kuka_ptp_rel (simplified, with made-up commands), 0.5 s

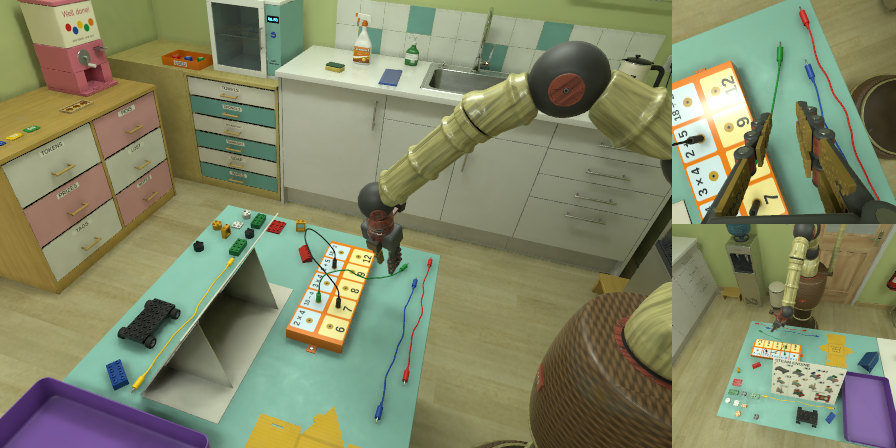R joints 5 33 29 83 -34 45 -53, 615 -163 136, -11 -39 -92, -96 27 0, 30. Torso joints 258. Base. Camera 486 689 887, 25 -76 -60, -93 -36 6

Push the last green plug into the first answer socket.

PTP_REL {A1 16.37, A2 0.90, A3 -1.78, A4 0.48, A5 21.78, A6 -7.51, A7 -19.84}
